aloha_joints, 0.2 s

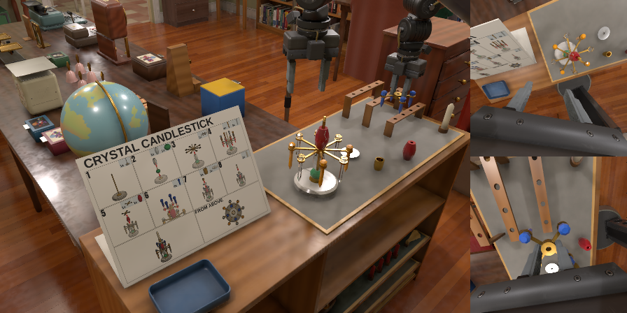R joints 101 50 -123 102 -65 2 -124, 496 -394 172, 0 1 -100, -99 10 0, 28. L joints 123 9 -124 92 -61 31 130, 551 114 356, 0 1 -100, -66 -75 0, 62. Torso joints 837. Camera 132 850 728, 54 -63 -56, -76 -65 -1
[2.142, 0.158, -2.164, 1.610, -1.066, 0.546, 2.265, 0.57, 1.759, 0.868, -2.141, 1.772, -1.128, 0.042, -2.161, 0.25, 0.837]

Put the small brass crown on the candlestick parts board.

[2.077, 0.070, -2.168, 1.572, -1.009, 0.505, 2.247, 0.57, 1.697, 0.909, -2.165, 1.711, -1.069, 0.008, -2.200, 0.19, 0.838]
